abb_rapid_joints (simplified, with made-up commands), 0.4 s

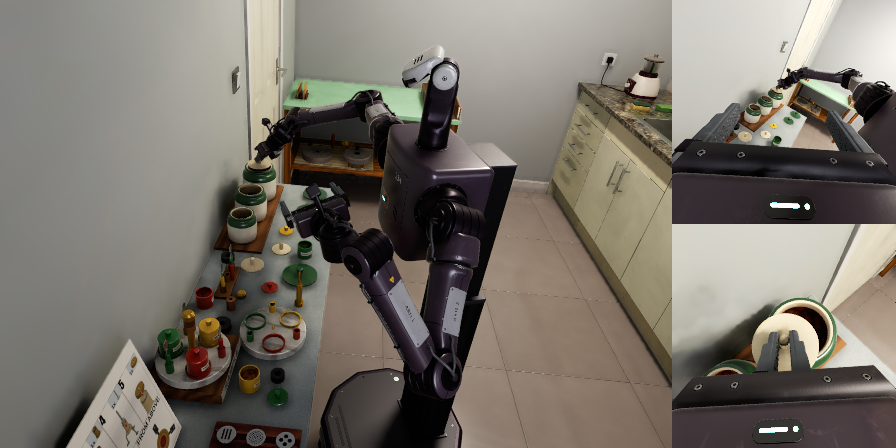R joints 86 98 -107 74 -33 -14 -63, 404 -795 966, 40 -53 -75, -80 -60 0, 13. L joints 20 41 12 137 -69 28 -86, 361 63 1279, 9 -99 -10, -95 -12 28, 110. Torso joints 782. Base. Camera 542 993 1832, -22 -81 -55, -97 22 7
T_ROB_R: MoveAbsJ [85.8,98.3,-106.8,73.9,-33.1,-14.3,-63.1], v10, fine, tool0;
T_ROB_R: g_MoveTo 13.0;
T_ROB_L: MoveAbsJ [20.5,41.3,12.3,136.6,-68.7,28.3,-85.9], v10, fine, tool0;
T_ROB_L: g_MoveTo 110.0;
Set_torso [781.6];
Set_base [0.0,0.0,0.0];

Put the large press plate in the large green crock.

T_ROB_R: MoveAbsJ [83.3,93.8,-108.9,63.8,-29.4,-7.6,-63.5], v150, fine, tool0;
T_ROB_R: g_MoveTo 7.7;
Set_base [0.0,0.1,0.0];
